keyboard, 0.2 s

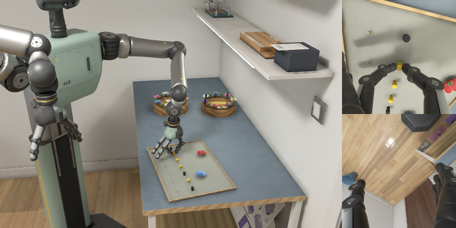R -361 551 895, 0 100 0, 60 0 80, 126, tips 0 -75 145, 23 74 147, 0 74 147, -23 74 147. L 8 911 1414, 0 100 0, 91 0 40, 7, tips 0 14 144, 23 -97 133, 0 -11 146, -23 -95 135. Base. Camera 944, 0 45 89, 100 1 0

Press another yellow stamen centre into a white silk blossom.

L> r14 w6 x7 index 0 4 3 middle 0 1 0 ring 0 4 2
